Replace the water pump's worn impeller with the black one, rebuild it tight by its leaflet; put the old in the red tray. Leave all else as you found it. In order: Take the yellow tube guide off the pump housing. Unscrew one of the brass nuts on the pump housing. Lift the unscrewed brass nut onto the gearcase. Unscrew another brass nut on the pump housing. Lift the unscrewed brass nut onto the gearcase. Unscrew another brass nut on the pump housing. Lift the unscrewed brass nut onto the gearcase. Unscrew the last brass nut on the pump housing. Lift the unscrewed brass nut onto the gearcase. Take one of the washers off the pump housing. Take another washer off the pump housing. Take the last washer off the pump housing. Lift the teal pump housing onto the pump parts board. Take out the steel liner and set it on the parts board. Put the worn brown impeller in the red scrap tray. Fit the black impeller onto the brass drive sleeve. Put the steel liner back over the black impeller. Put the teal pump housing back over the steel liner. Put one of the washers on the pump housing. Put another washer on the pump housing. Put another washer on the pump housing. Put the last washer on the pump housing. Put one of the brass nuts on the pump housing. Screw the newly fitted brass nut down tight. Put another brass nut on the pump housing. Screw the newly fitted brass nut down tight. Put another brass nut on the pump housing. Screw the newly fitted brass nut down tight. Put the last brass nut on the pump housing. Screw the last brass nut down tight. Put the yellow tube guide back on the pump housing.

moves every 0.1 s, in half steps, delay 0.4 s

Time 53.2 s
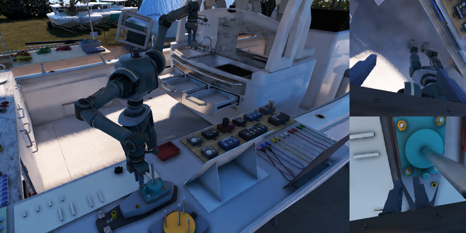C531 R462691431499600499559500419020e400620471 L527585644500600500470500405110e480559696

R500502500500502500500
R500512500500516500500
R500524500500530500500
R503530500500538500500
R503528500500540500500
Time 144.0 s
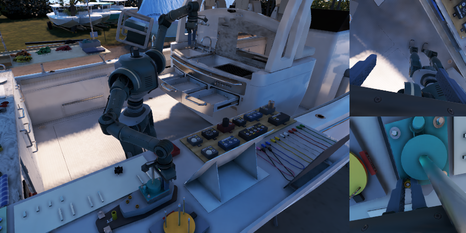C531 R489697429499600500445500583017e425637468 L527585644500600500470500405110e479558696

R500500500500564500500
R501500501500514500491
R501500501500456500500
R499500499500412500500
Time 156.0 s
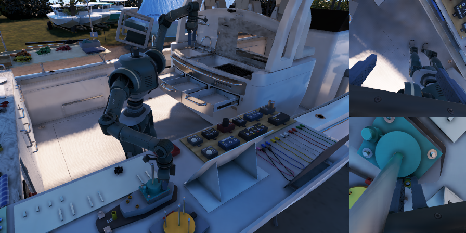C531 R489697429499600500488500599014e425637468 L527585644500600500470500405110e479558696

R500500500500544500505
R500500500500588500500
R500500500500606500500
R500500500500602500500
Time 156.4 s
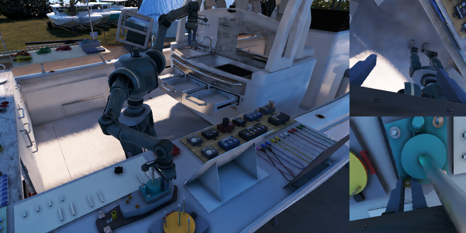C531 R489697429499600500445500583014e425637468 L527585644500600500470500405110e479558696

R500500500500564500500
R500500500500514500491
R500500500500456500500
R499502499500412500496
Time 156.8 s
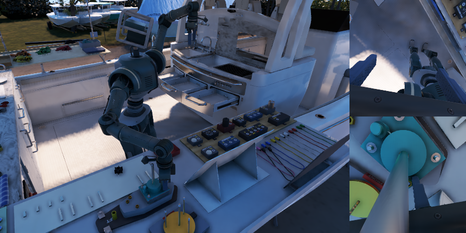C531 R489697429499600500513500599018e425637468 L527585644500600500470500405110e479558696

R500502500500394500500
R500502500500398500496
R500502500500436500500
R500502500500486500510
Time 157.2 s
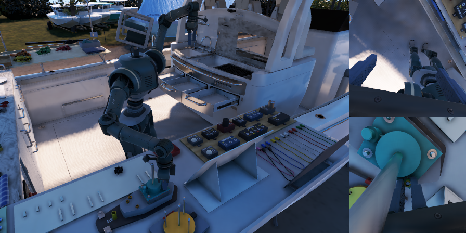C531 R489697429499600500488500599012e425637468 L527585644500600500470500405110e479558696

R500502500500542500506
R500500500500588500500e499492499
R500498500500606500500
R500498500500602500500
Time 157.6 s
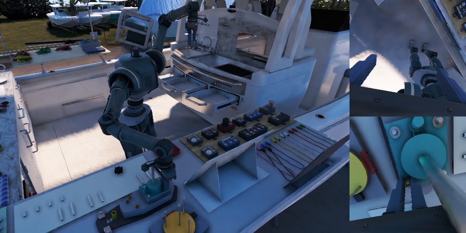C531 R489697429499600500445500583017e425637468 L527585644500600500470500405110e479558696

R500500500500564500500
R499500499500514500491
R500500500500456500500
R500500500500412500500
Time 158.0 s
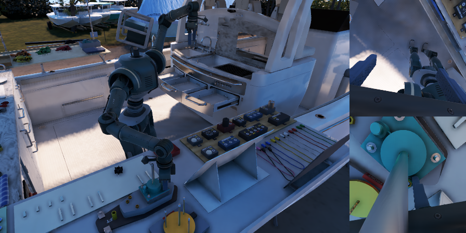C531 R489697429499600500513500599018e425636468 L527585644500600500470500405110e479558696

R500500500500394500500
R500500500500398500495
R500500500500438500500
R500500500500486500510
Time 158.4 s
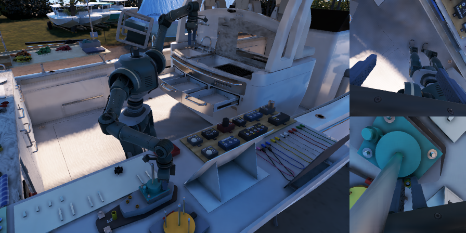C531 R489697429499600500488500599013e425636468 L527585644500600500470500405110e479558696

R500500500500542500506
R500500500500588500500
R500500500500606500500
R500500500500602500500
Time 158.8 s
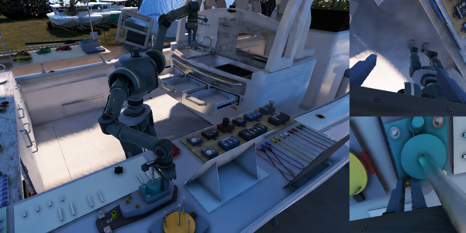C531 R489697429499600500445500583013e425636468 L527585644500600500470500405110e479558696

R500500500500564500500
R500500500500514500491
R500500500500456500500
R499500499500412500500
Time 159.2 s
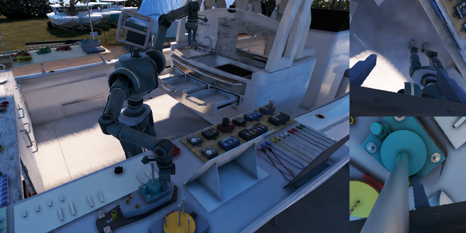C531 R489697429499600500513500599018e425636468 L527585644500600500470500405110e479558696

R500500500500394500500
R500500500500398500495
R500500500500436500500
hold
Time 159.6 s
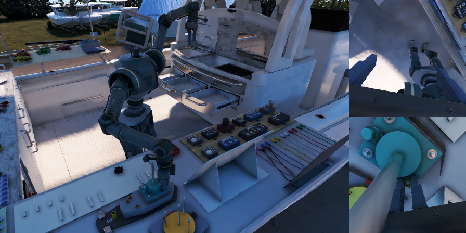C531 R489697429499600500488500599013e425636468 L527585644500600500470500405110e479558696

hold
hold
R500500500500546500510
R500500500500592500505
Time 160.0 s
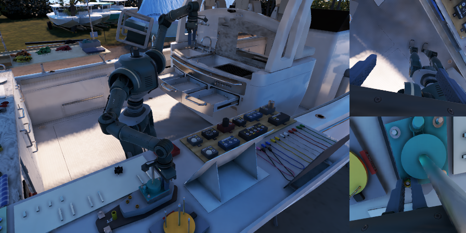C531 R489697429499600500443500582013e425636468 L527585644500600500470500405110e479558696

R500500500500608500500
R500500500500602500500
R501500499500564500500
R500502500500514500491
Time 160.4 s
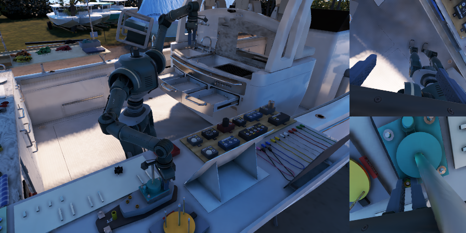C531 R489697429499600500474500597012e425636468 L527585644500600500470500405110e479558696

R500500500500456500500
R499500499500412500500
R500500500500394500500
R499500499500398500500
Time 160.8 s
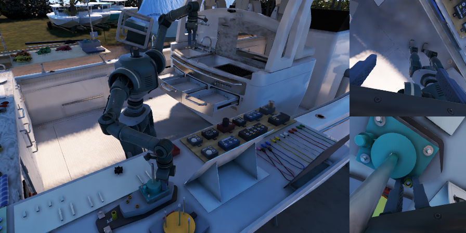C531 R489697429499600500521500598013e425637468 L527585644500600500470500405110e479558696

R499500499500436500500
R499500499499486501510
R499500499499544501506
R499500499500588500500
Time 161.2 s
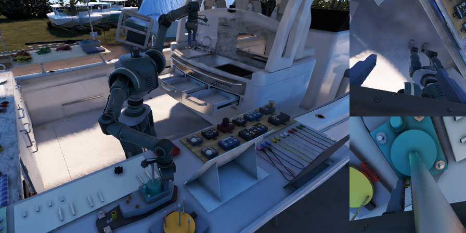C531 R489697429500600500451500587012e425636468 L527585644500600500470500405110e479558696

R501500501500606500500
R501500501500602500500
R501502501500564500500
R500502500500514500491
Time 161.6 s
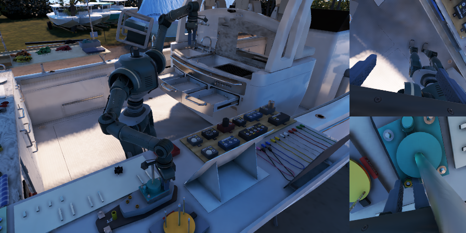C531 R489697429499600500474500597018e425636468 L527585644500600500470500405110e479558696

R500500500500456500500
R500500500500412500500
R500500500500394500500
R500500500500398500495
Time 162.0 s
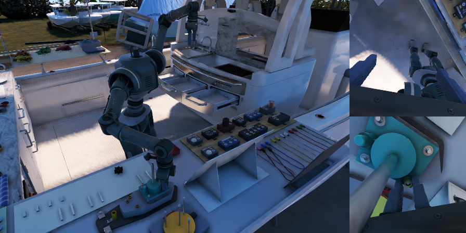C531 R489697429499600500521500598014e425637468 L527585644500600500470500405110e479558696

R499500499500436500500
R499500499500486500510
R500500500500544500505
R500500500500588500500
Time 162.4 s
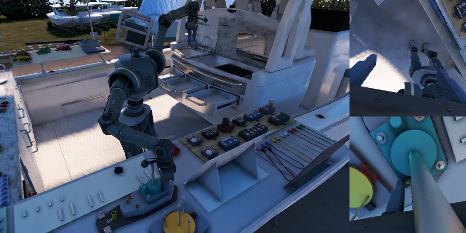C531 R489697429499600500451500587013e425636468 L527585644500600500470500405110e479558696

R500500500500606500500
R500500500500602500500
R501500501500562500500
R501500501500514500491
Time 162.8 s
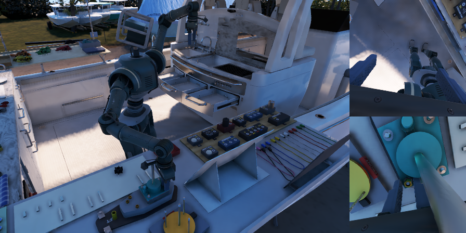C531 R489697429499600500474500597018e425637468 L527585644500600500470500405110e479558696

R500500500500458500500
R500500500500412500500
R500500500500392500500
R500500500500398500495
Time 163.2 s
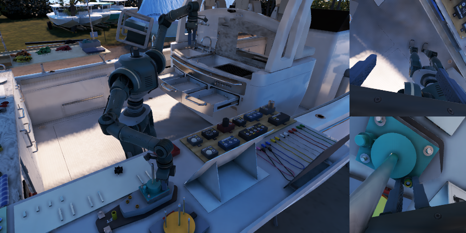C531 R489697429499600500521500598014e425637468 L527585644500600500470500405110e479558696

R500500500500438500500
R500500500500486500510
R500500500500542500505
R500500500500588500500
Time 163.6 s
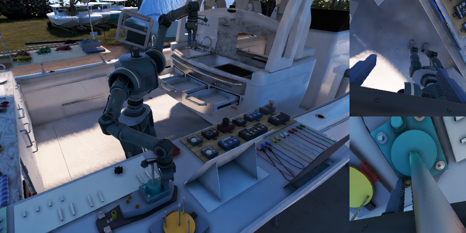C531 R489697429499600500451500587014e425637468 L527585644500600500470500405110e479558696

R500500500500606500500
R500500500500602500500
R500500500500564500500
R500500500500514500490
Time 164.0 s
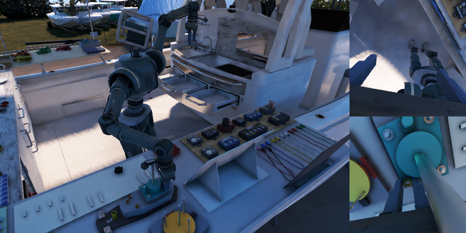C531 R489697429500600500474500597019e425637468 L527585644500600500470500405110e479558696

R500500500500456500500
R500500500500412500500
R500500500500394500500
R500500500500398500495
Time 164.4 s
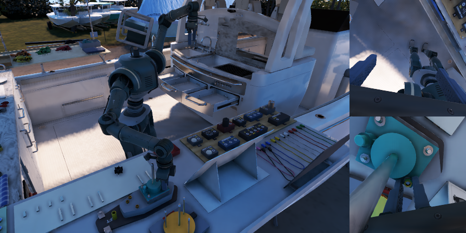C531 R489697429499600500521501598014e425637468 L527585644500600500470500405110e479558696

R500500500500436500500
R500500500500486500510
R500500500500544500504
R499500499500588500500
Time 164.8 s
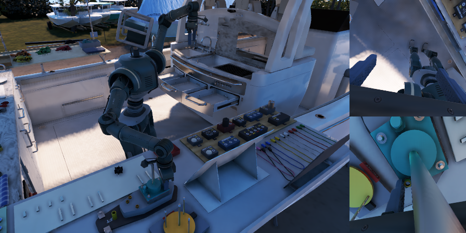C531 R489697429500600500451500587014e425637468 L527585644500600500470500405110e479558696

R500502500500606500500
R500500500500602500500
R500500500500562500500
R500500500500514500491
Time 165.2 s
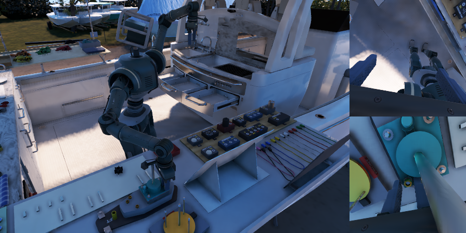C531 R489697429500600500474500597018e425637468 L527585644500600500470500405110e479558696

R500500500500458500500
R500500500500412500500
R500500500500394500500
R500500500500398500500
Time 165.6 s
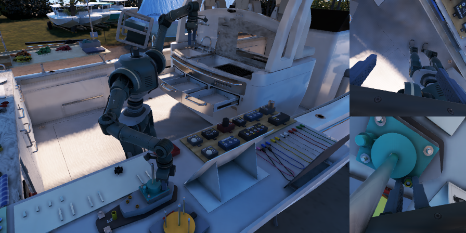C531 R489697429499600500521501598014e425637468 L527585644500600500470500405110e479558696

R500500500500436500496
R500500500500486500510
R500500500500544500506
R500500500500588500500
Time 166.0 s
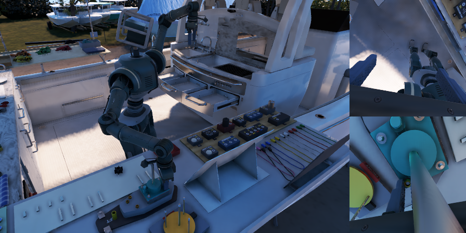C531 R489697429500600500451500587012e425637468 L527585644500600500470500405110e479558696

R500500500500606500500
R500500500500600500500
R500500500500562500500
R500500500500514500491
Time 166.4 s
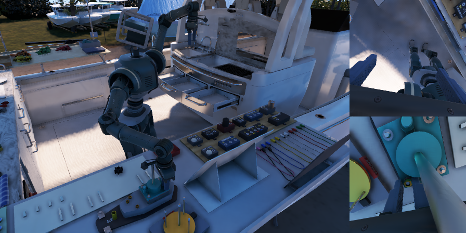C531 R489697429500600500474500597018e425637468 L527585644500600500470500405110e479558696

R500500500500458500500
R500500500500412500500
R500500500500394500500
R500500500500398500495
